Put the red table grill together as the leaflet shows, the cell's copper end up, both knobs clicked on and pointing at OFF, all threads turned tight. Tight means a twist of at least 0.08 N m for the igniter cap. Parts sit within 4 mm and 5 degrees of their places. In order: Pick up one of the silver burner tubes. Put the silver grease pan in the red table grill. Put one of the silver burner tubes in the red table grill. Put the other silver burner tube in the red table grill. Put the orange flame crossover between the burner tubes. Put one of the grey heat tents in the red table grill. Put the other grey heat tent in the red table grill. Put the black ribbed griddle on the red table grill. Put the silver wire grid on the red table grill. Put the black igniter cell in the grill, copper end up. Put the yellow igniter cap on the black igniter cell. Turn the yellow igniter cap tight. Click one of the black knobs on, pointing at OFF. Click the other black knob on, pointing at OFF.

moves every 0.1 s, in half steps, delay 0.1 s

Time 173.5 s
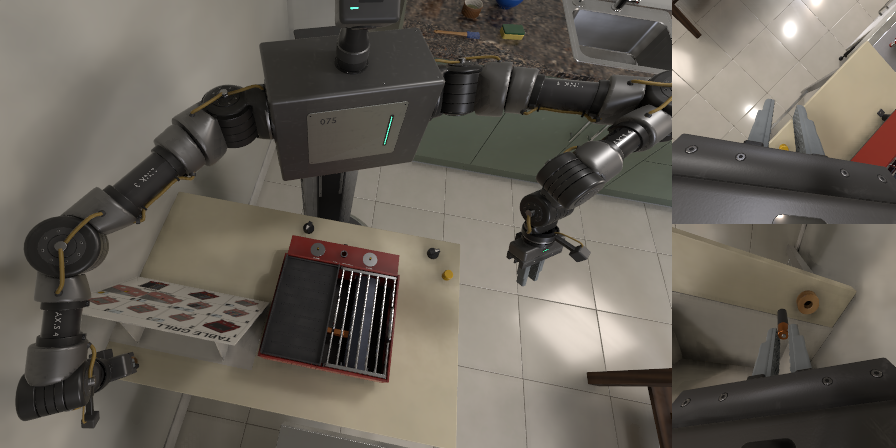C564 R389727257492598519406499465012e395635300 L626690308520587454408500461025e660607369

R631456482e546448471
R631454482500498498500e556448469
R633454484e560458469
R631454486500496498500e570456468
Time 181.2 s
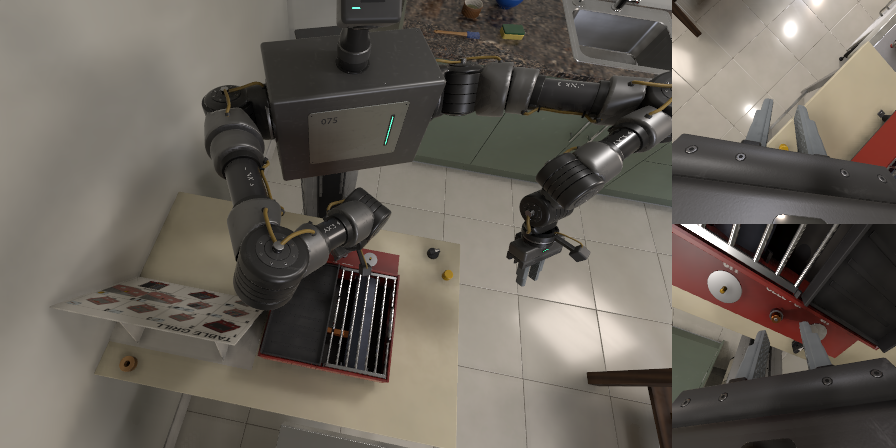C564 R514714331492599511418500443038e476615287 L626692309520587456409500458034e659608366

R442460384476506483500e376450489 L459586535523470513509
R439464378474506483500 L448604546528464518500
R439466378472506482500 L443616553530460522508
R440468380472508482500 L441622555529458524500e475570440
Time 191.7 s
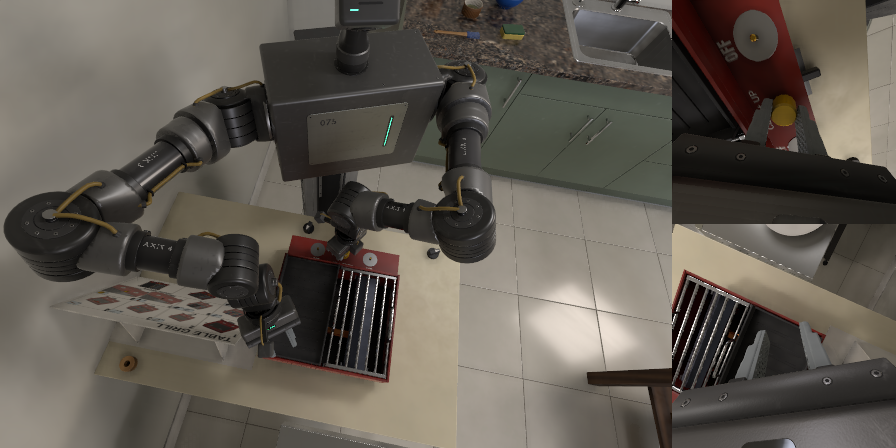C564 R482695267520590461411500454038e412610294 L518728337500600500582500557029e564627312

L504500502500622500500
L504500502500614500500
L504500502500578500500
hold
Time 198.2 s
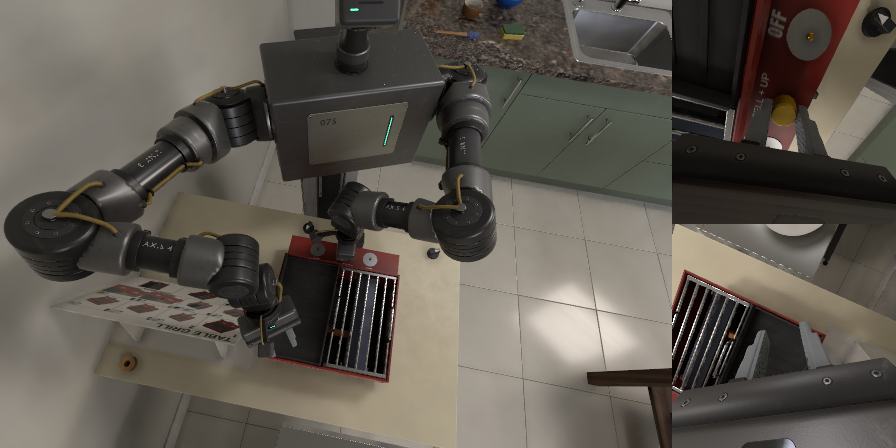C564 R482694267520590461411500454038e412610294 L517728337500600500528500596029e564627312

L503500504500624500500
L504500502500622500500
L504500502500622500500
L504500502500618500500
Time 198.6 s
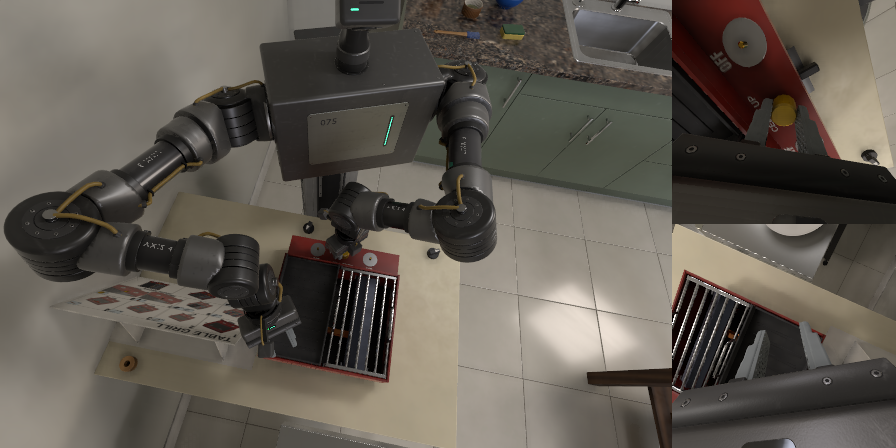C564 R482694267520590461411500454038e412610294 L518728337500600500590500544029e563626313

L504500502500598500500
L504500502500570500500
L504500502500538500500
L504500502500516500500
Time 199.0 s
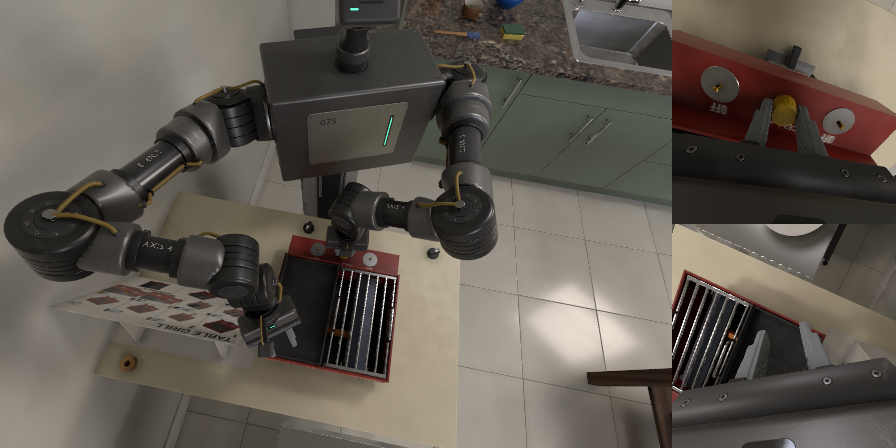C564 R482694267520590461411500454038e412610294 L518728337500600500599500485029e563625313

hold
hold
L502500502
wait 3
L502500500500500500514
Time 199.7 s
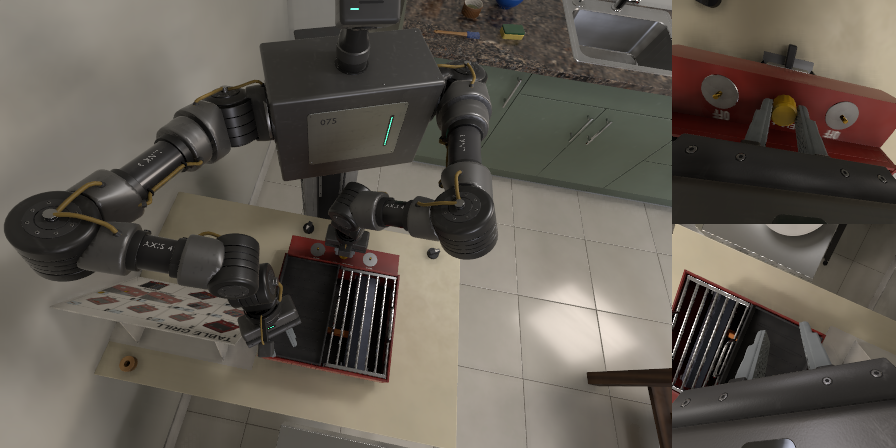C564 R482694267520590461411500454038e412610294 L518728337500600500598500482029e562625313

hold
hold
hold
L500500500500496500500
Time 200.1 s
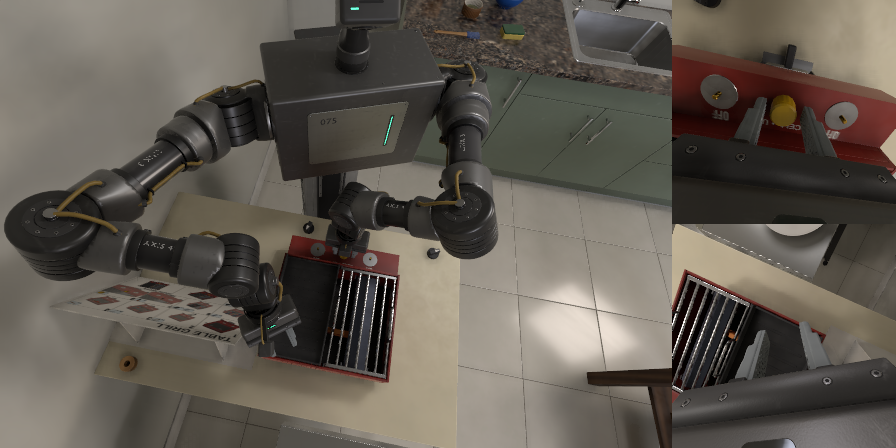C564 R482694267520590461411500454038e412610294 L518728337500600500598500482043e563625313

L500500502500464500500
L502498502500422500500
L502498502500394500500
L502500500500384500500
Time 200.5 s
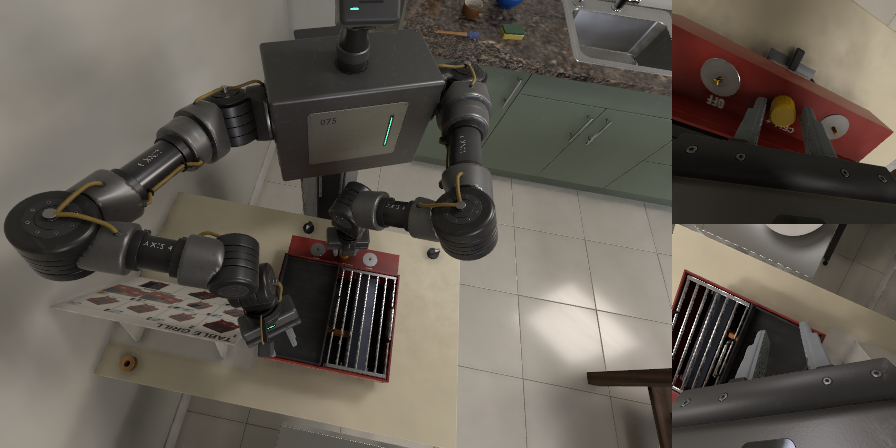C564 R482694267520590461411500454038e412610294 L518728337500600500597500524043e564626313

L500500500500382500500
L500500500500384500500
L500500500500384498500e502510498
L500500502500384500500
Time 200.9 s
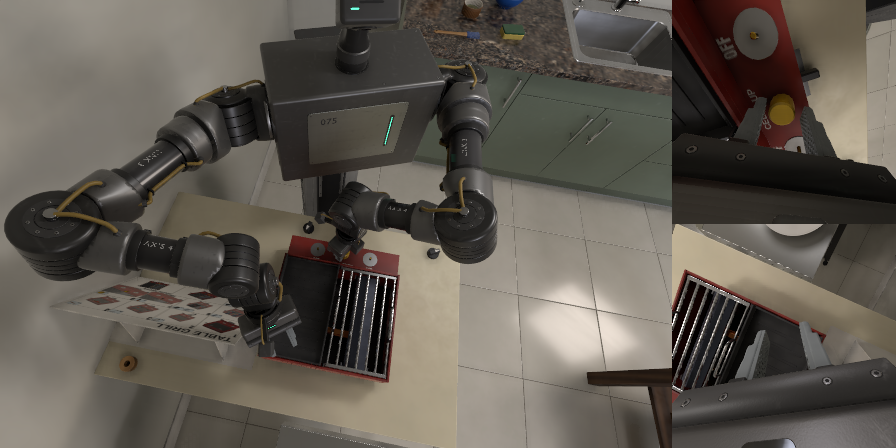C564 R482694267520590461411500454038e412610294 L518728337500600500550500587043e565629312

L498500502500384500500
L500500502500382500500
L500500500500382500500
L500500500500382500500e502508500
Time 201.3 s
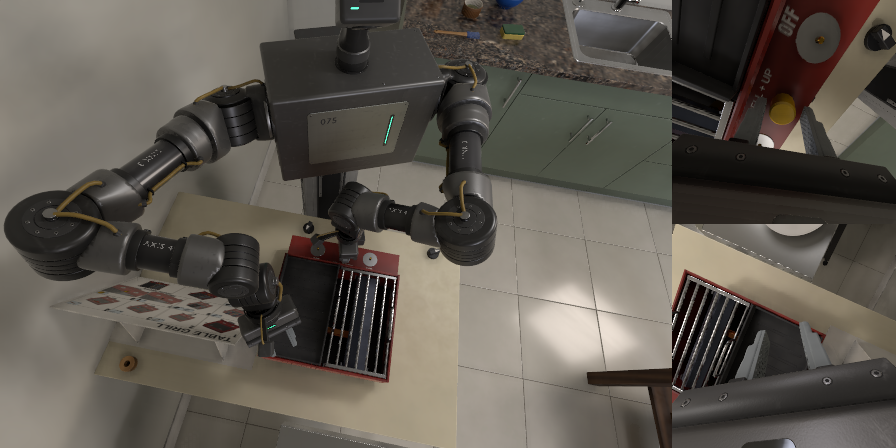C564 R482694267520590461411500454038e412610294 L518728337500600500473500596043e566632312

L500500500500384500500
L500500500500386500500
L500500500500384500500
L500500500500382500500
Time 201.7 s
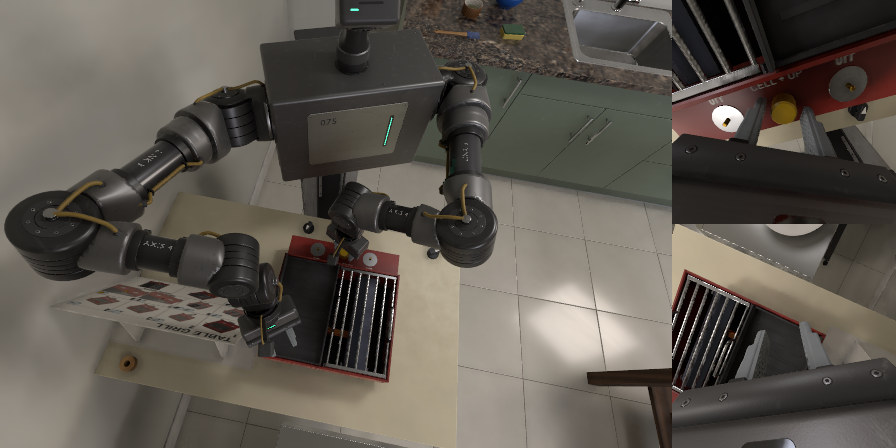C564 R482694267520590461411500454038e412610294 L518728337500600500413500548043e567634312

Re498500500 L500500498500384500500e500500500
Re498500500 L500500500502384500500e494482501
L500500498500382498500
L500500500500384498500
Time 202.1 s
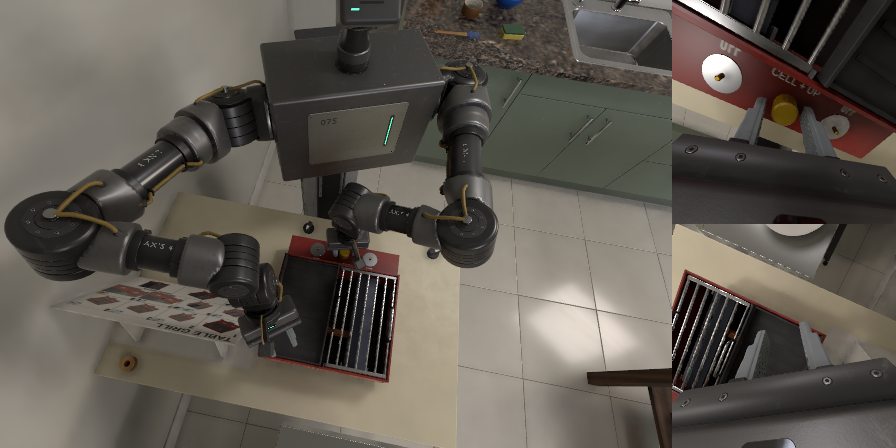C564 R482694267520590461411500454038e411610294 L518728337500600500404500472043e566633312

L500500500500382500500
L502500500500386500483
L502500500500418500500
hold
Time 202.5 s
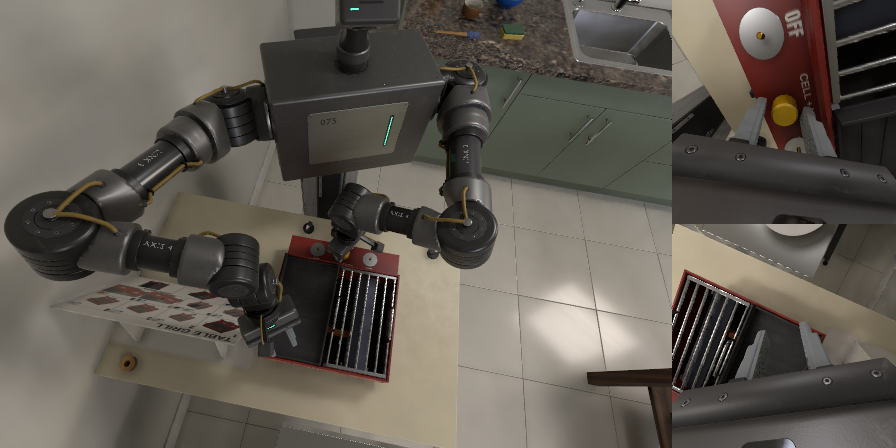C564 R482694267520590461411500454038e412610294 L518728337500600500447500415031e567636312

L500498500500492500500
hold
hold
L500500502500546500495e494486499
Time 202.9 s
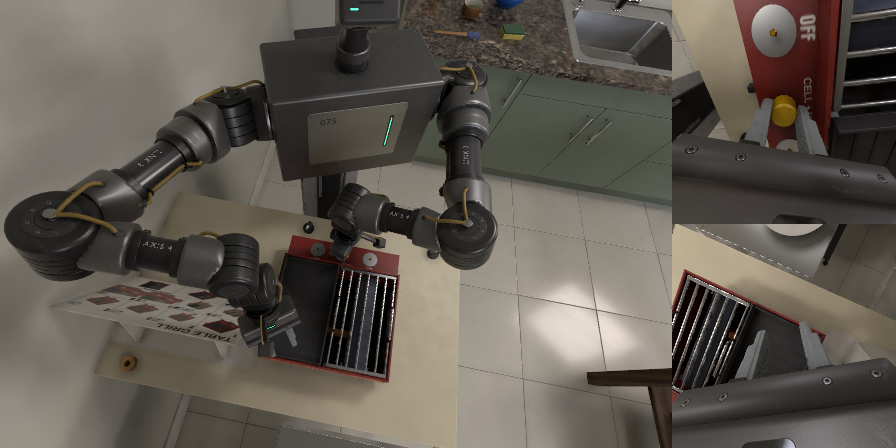C564 R482694267520590461411500454038e412610294 L518728337500600500451500413029e567636312

L500500502500594500500
L500500502500620500500
L500500504500622500500
L500500504500622500500
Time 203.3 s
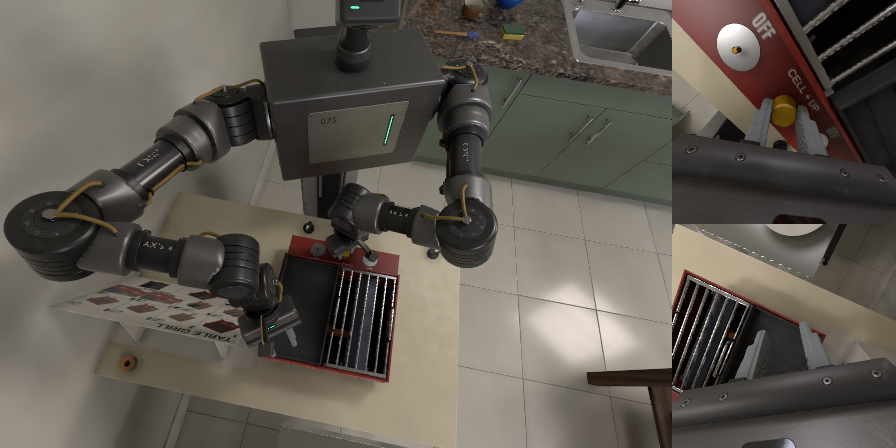C564 R482694267520590461411500454038e412610294 L518728337500600500406500465029e566633312

L500500504500624500500
L501500504500622500500e494484501
L501498506500622500500
L501498506500624500500
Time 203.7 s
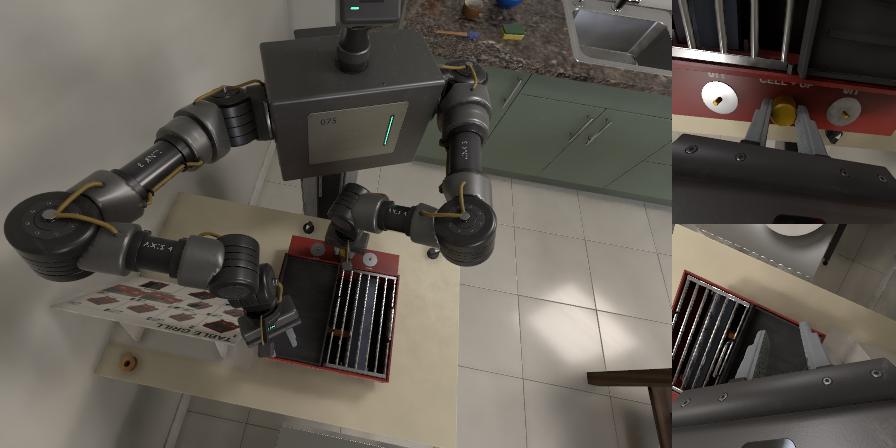C564 R482695267520590461411500454038e412610294 L517728337500600500411500546029e565631312

L501498506502624500500
L503498506502622500500e496482501
L503498506500622500500
L503498504500624500500
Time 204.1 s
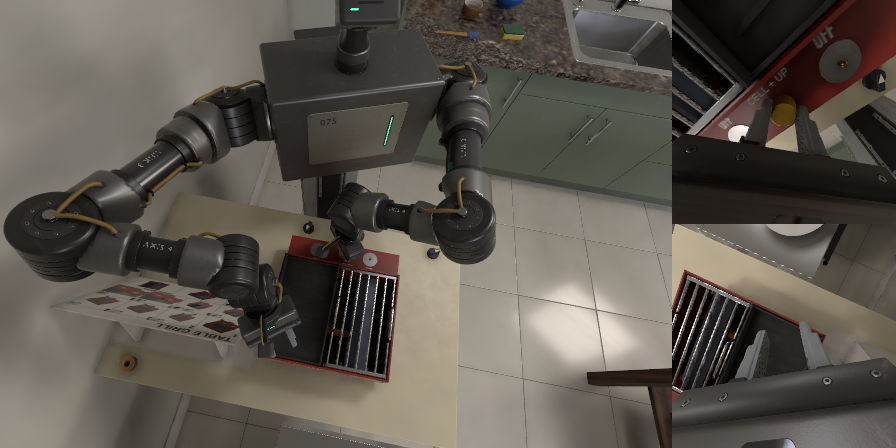C564 R482694267520590461411500454038e412610294 L518728337500600500475500597029e564628312

L503498504500622500500e506510499
L503498504500622500500
L503498504500622500500
L503498504500620500500
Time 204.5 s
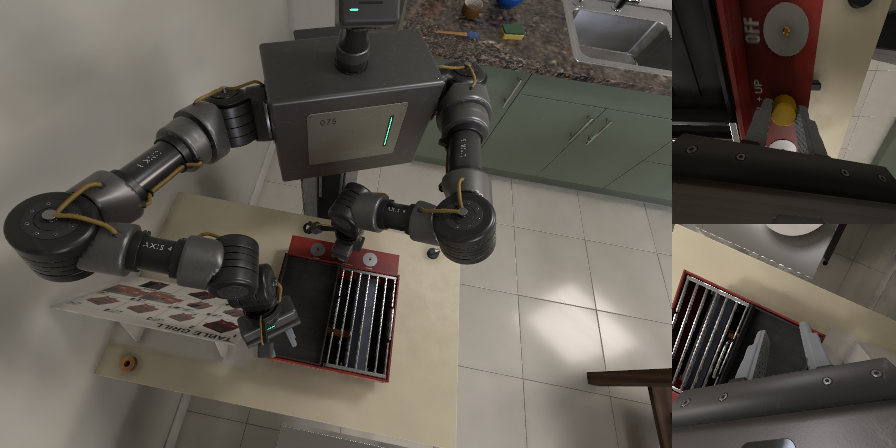C564 R482695267520590461411500454038e412610294 L518728337499600500555500583029e564628312

L503498504500612500500
L503498504500592500500
L503498504500570500500
L503498504500552500500
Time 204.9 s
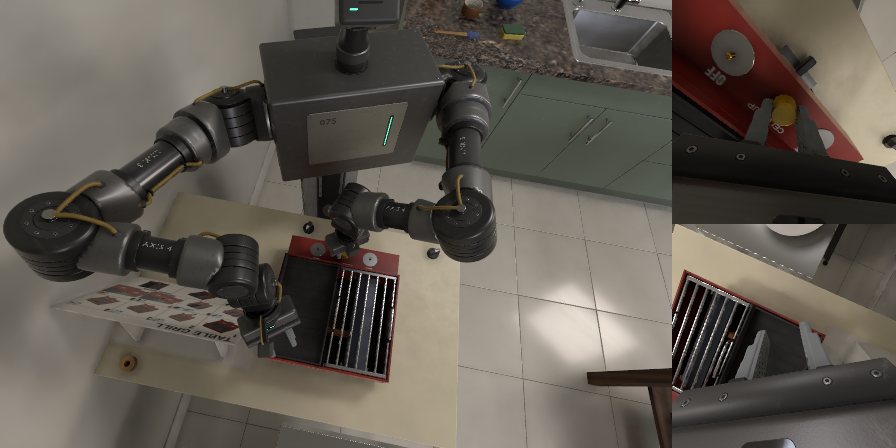C564 R482694267520590461411500454038e412610294 L518728337500600500594500533029e564627312

L503498504500542500500
L503498504500536500500
L503498504500536500500
L504498502500532500500
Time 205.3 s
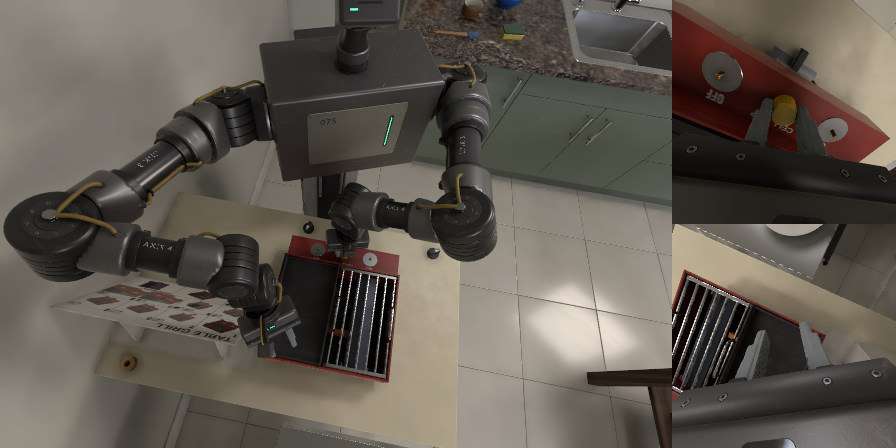C564 R482694267520590461411500454038e412610294 L518728337499600500600501507029e563626313

L504498502500528498500
hold
hold
L504498502500502500500
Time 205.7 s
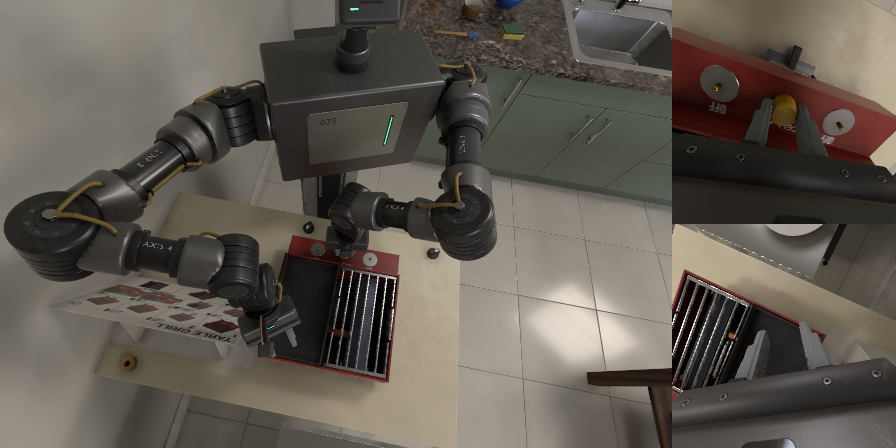C564 R482694267520590461411500454038e412610294 L518728337500600500600500495029e563626313

hold
hold
hold
L502500502
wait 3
L502500502500500500514
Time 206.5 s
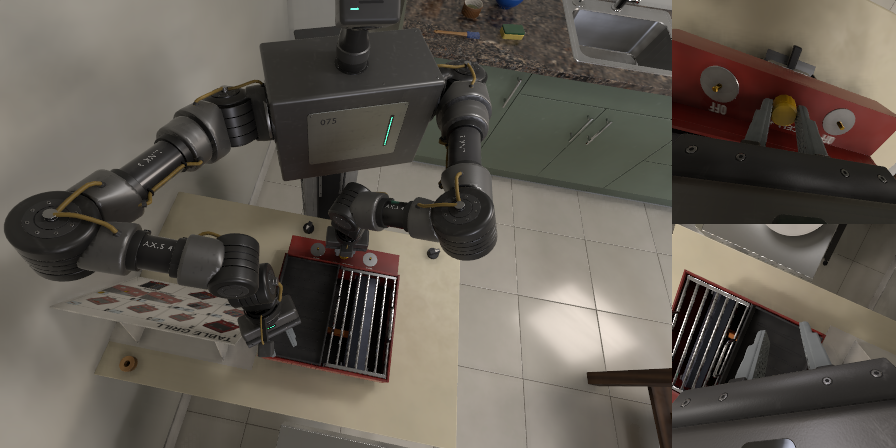C564 R482694267520590461411500454038e412610294 L518728337500600500600500494029e563626313

hold
hold
hold
L500498500500484500500
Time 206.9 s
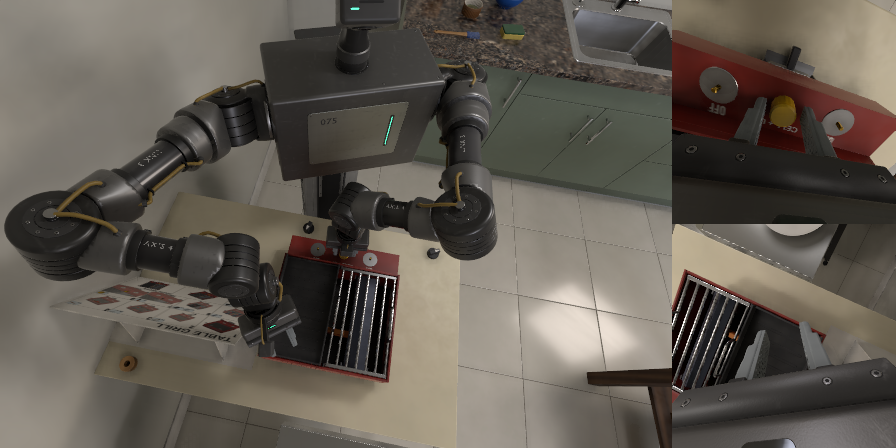C564 R482694267520590461411500454038e412610294 L518728337500600500600500494043e563626313

L500498500500444500500
L502498502500406500500
L502500502500388498500
L502500502502384500500
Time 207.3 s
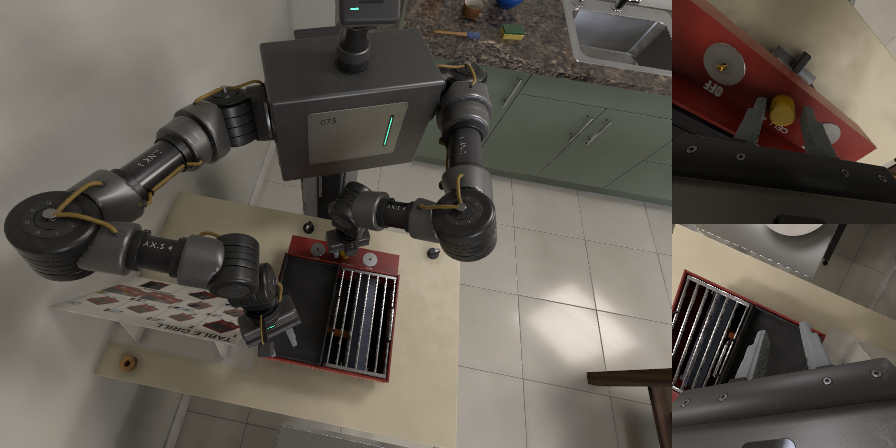C564 R482694267520590461411500454038e412610294 L518728337500600500589500545043e564628312

L500500500500386500500
L500500500500386500500
L498500500500384500500e500508500
L500500500500386500500
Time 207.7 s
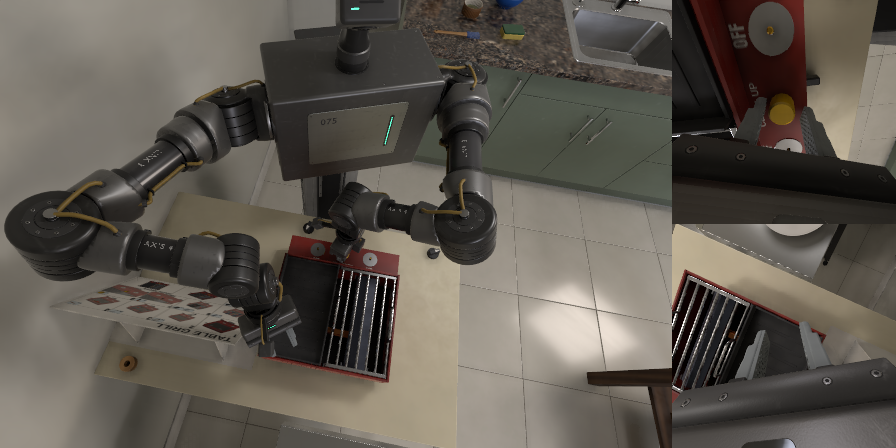C564 R482694267520590461411500454038e412610294 L518728337500600500532500595043e565631312

L500500500500386498500
L500500502500402500483
L500500500500440500500
hold
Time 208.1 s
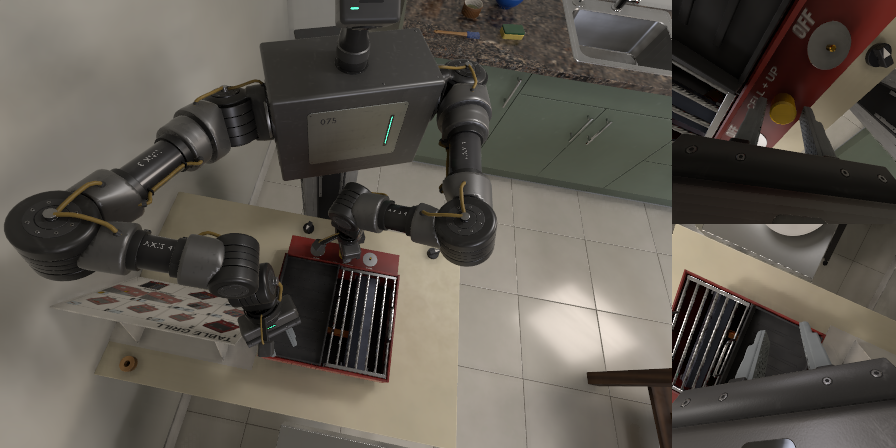C564 R482694267520590461411500454038e412610294 L518728337500600500469500595029e566632312

L500500504
hold
L500500504500500500495
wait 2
L500500504500538500500
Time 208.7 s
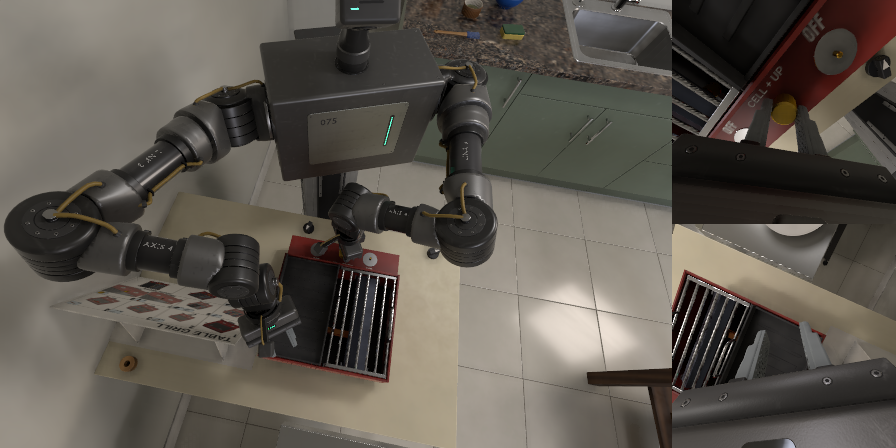C564 R482694267520590461411500454038e412610294 L518728337500600500467500595029e566632312

L500500504500570500500
L500500504500576500500
L500500504502560500500
L499500506502540500500
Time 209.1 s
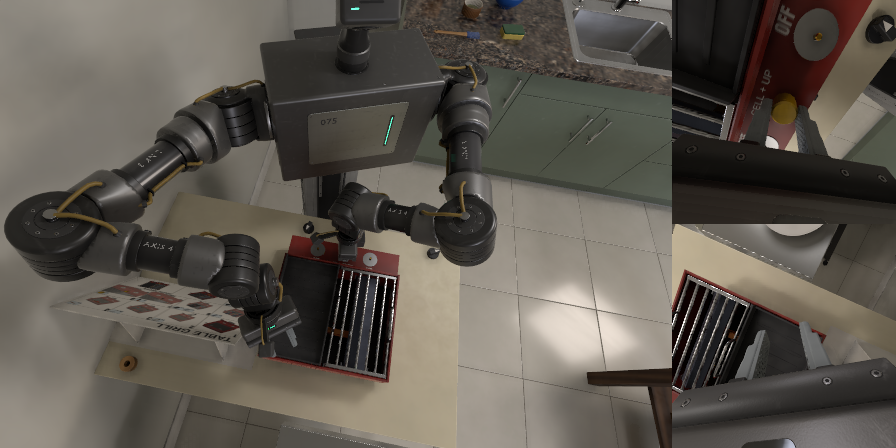C564 R482694267520590461411500454038e412610294 L518728337500600500509500600029e565631312

L497500506502526500500
L500500502500490500500
hold
hold
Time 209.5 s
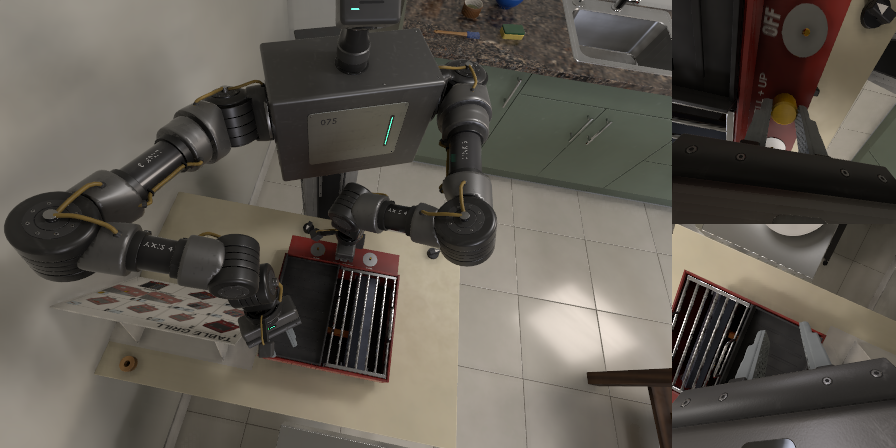C564 R482694267520590461411500454038e412610294 L518728337500600500510500600029e565631312

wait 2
L502500502500504500500
L502500502500508500500
L502500502500510500500
L502500502500510500500
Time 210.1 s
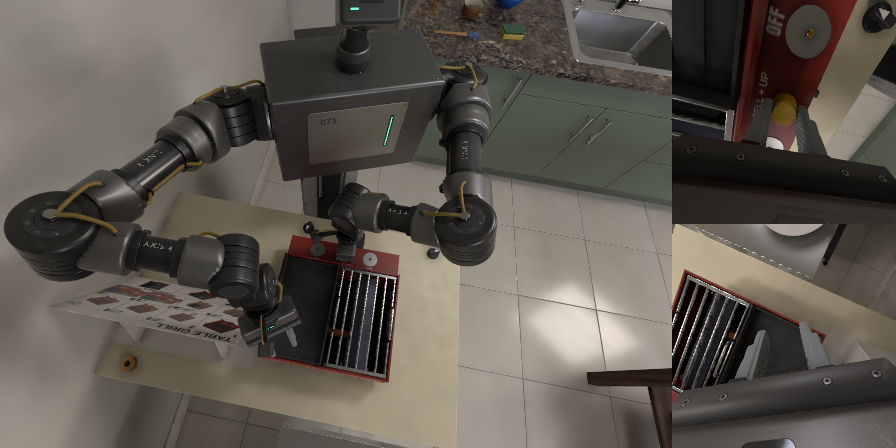C564 R482694267520590461411500454038e412610294 L518728337500600500512500599029e566631312

hold
hold
L500500502500502500515
hold
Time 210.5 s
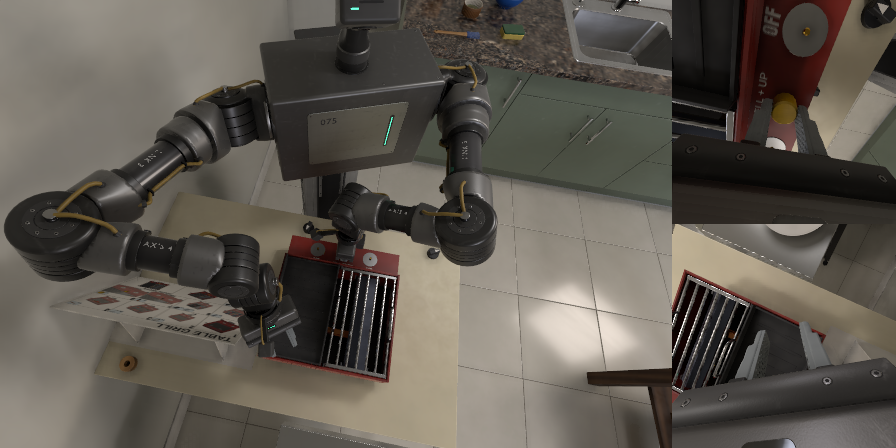C564 R482694267520590461411500454038e412610294 L518728337500600500515500599029e566631312

hold
hold
hold
hold
R497490479498506500504 L500478500
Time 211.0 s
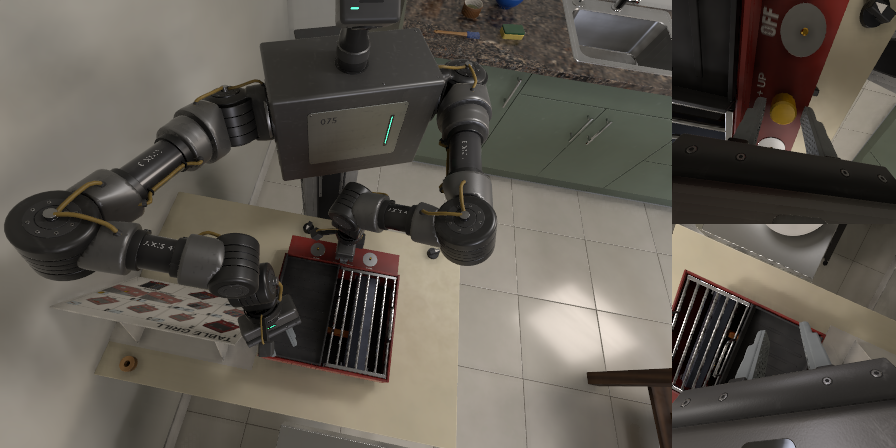C564 R482694267520590461411500454038e412610294 L518728337500600500515500599044e565631312

R492480455496512500512 L500456498500498500500
R485466424492520497500 L499438494500490504500
R480456401490524497521 L496434487501480508500
R475446380486530496500 L489440476500464516500
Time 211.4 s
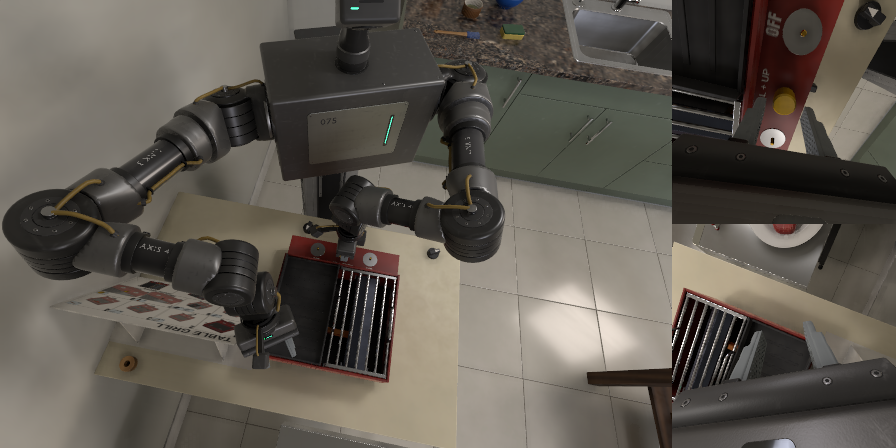C564 R480690257517588457407500463057e411609295 L518720336498600499511501599044e569623312

R474442368486534496507e523480497 L484452466499450522497
R477446376486532496500e531480494 L481466455497440528500
R481452393488528499503 L482476449494434532500
R485464424490520499500 L482482447490430531500
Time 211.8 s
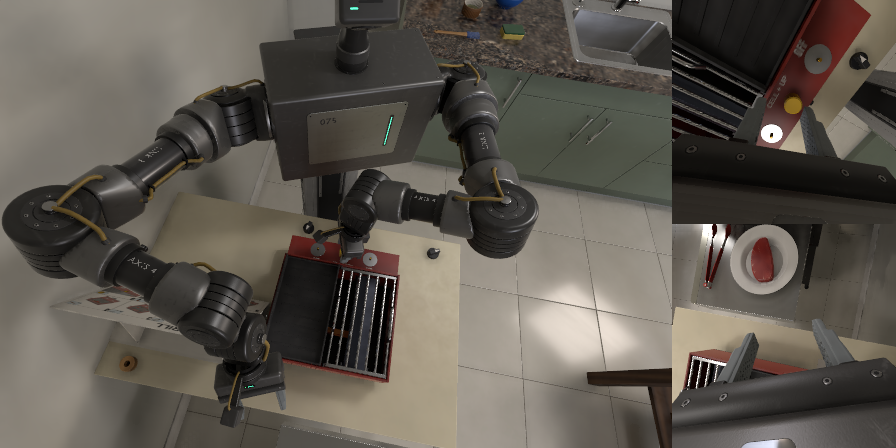C564 R475679233509584447401500483070e416605294 L514711329484599495477501597041e580621312

R488474448494514499500 L480484447486430531497
R493486475 L481486445482430528500
R495494491 L482486447479432524500e470490500
R498500500498500500500 L488486452479438520500e451478502
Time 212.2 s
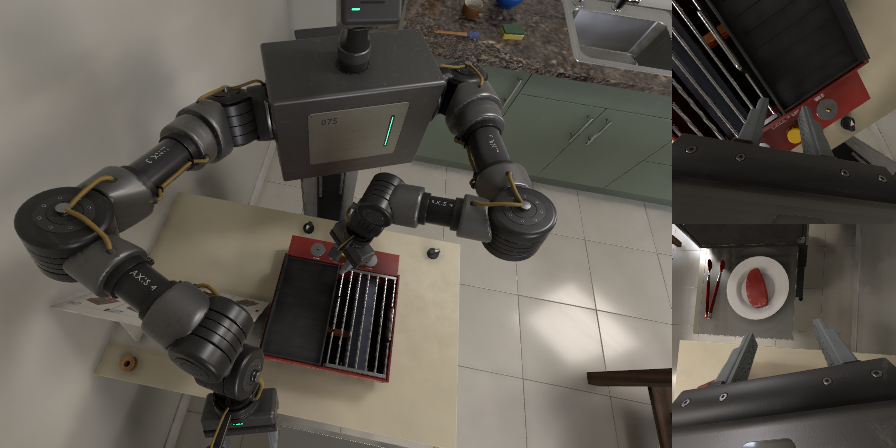C564 R473675223505583444400500491070e419605293 L511708318471592475434500575038e581622312

L491486459480448516500
L494488469485462510500
L497492479489474507500e455472506
L499496490e471476506
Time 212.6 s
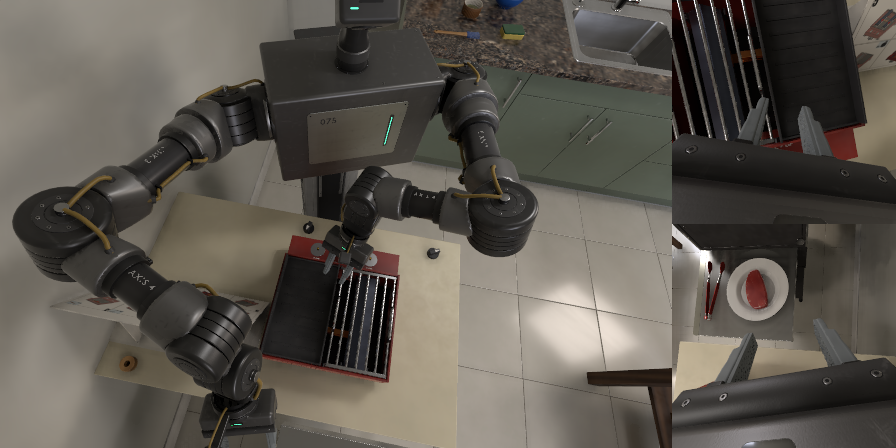C564 R473675223505582443400500491070e418605293 L509705311474586455413500550038e572618313

hold
L500500500500498500500
hold
hold
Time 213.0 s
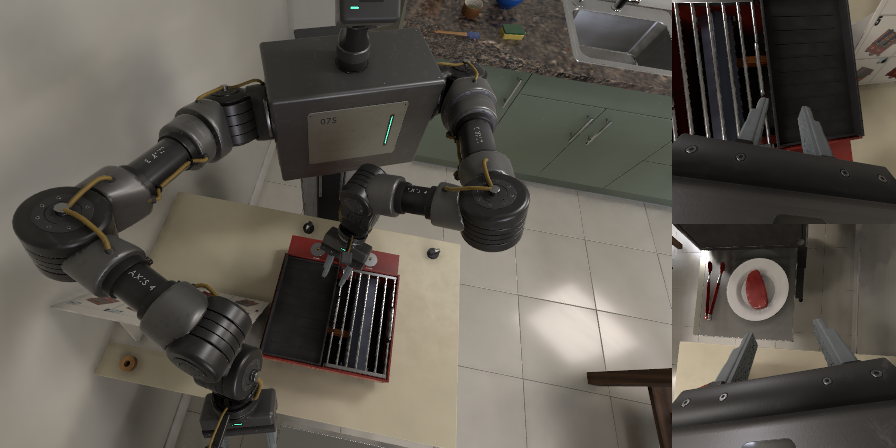C564 R473675223505582443400500491070e418605293 L509705310475585453411500546038e570616313

hold
B497500500
B489500501
B478500503
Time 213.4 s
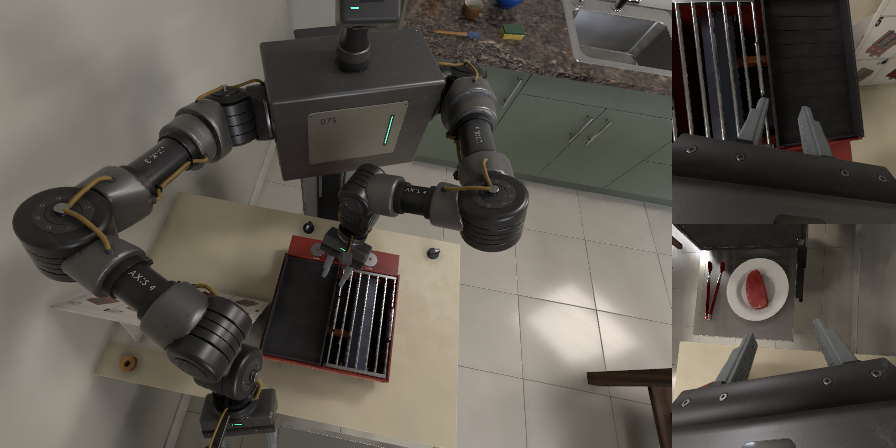C564 R473675224505582443400500491070e418605295 L509705310475585453411500546038e570616315

R499494508 B466500504
B455500505
B446500506
B439499508
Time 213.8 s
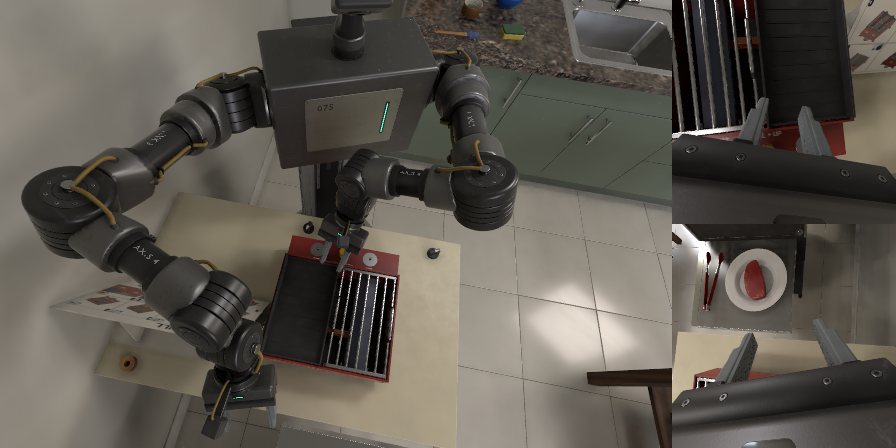C564 R471675238506582444400500490070e416605311 L506705325476585453411500545038e567616333

B435499508
L502500500 B432499507
B433500506
B436500507
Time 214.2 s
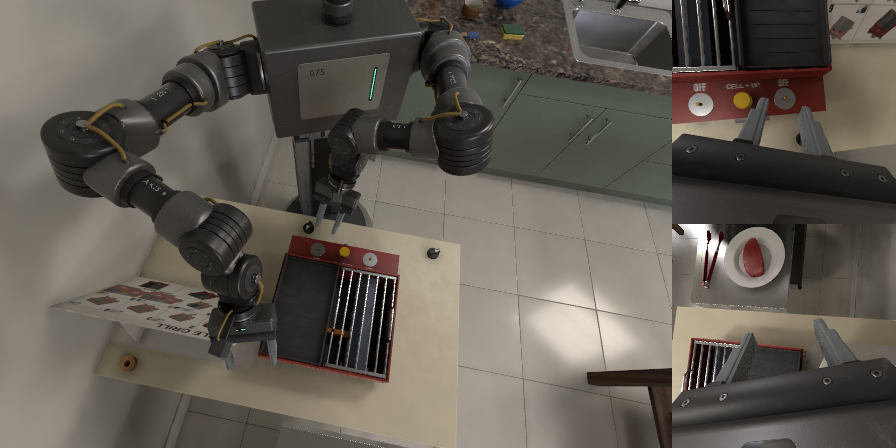C564 R469675265507582444401500488070e411605336 L502705352477585452410500543038e562616362

B441500507
B448500507
B457500505
B467500504
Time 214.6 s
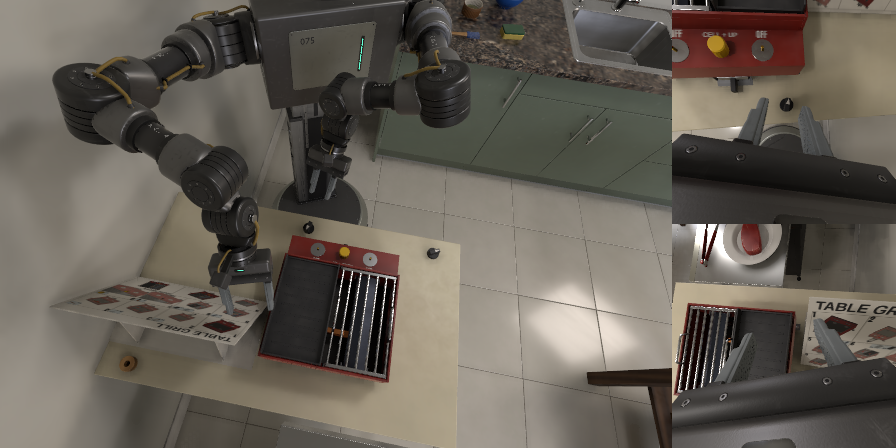C564 R465674288508582443401500486070e407605356 L497705376478585451409500541038e558616384

B479500503
hold
hold
hold
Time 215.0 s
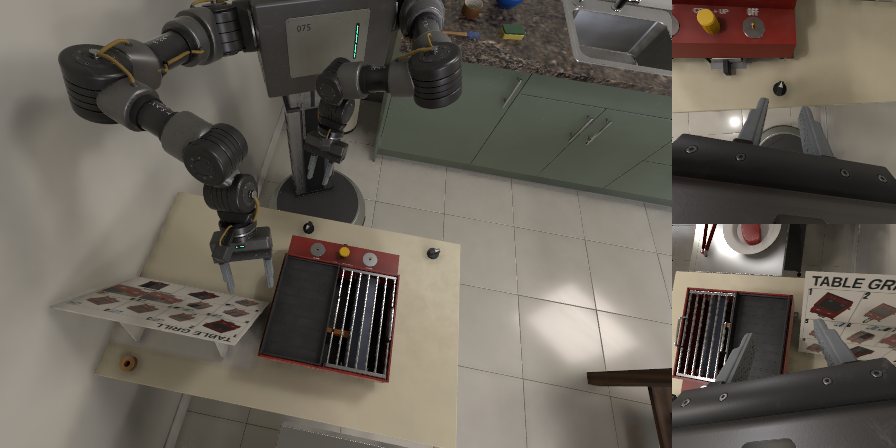C564 R465674295509582443401500485070e406605360 L496705384478584451409500541038e557616390

hold
hold
hold
hold
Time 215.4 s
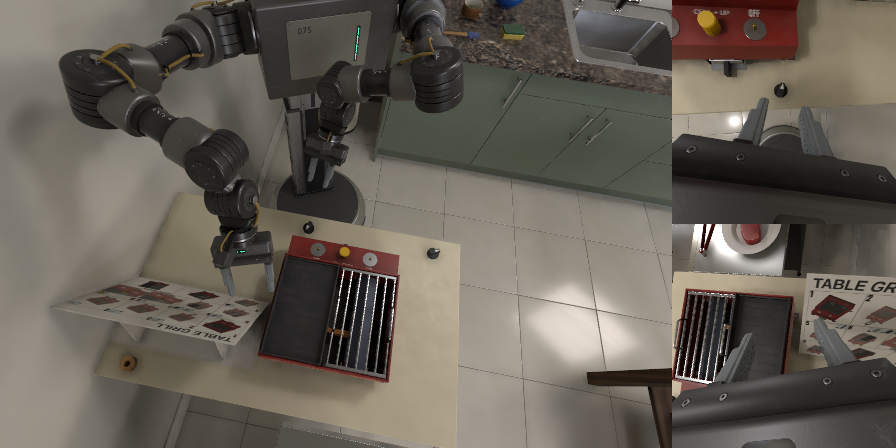C564 R465675294508582444401500485070e406605360 L496705382478585452409500541038e557616390

hold
hold
hold
hold
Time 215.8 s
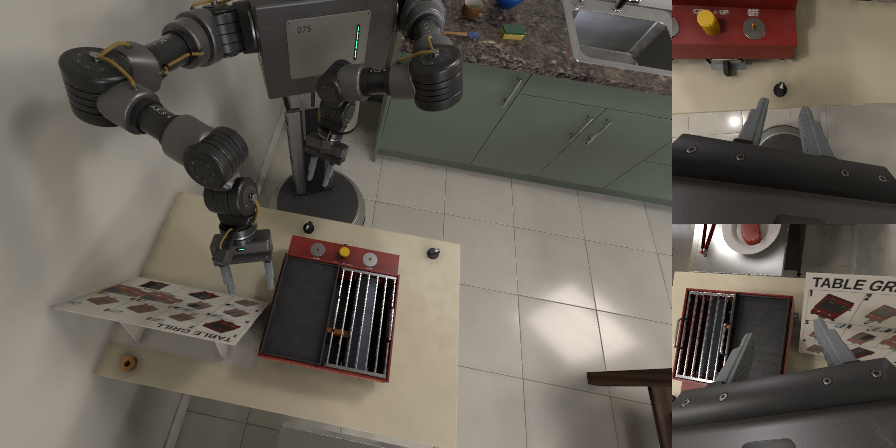C564 R465675294508582444401500485070e406605360 L496705382478585452409500541038e557616390

L496514498
L493534491498500500500
L490558481496500501500
L487576474
